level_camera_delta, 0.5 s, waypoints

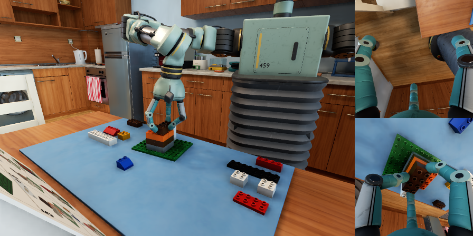R -36 207 565, -12 99 6, -87 -13 47, 47, tips 0 -18 141, 37 12 145, -36 12 145. L 526 40 289, 0 100 0, -94 0 34, 142, tips 0 82 147, 71 -41 147, -71 -41 147. Base. Camera 1050, 0 31 95, 100 0 0

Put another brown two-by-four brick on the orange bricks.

R500511500500500500485t500504499i462494485m537493486 L501500500 B500500500
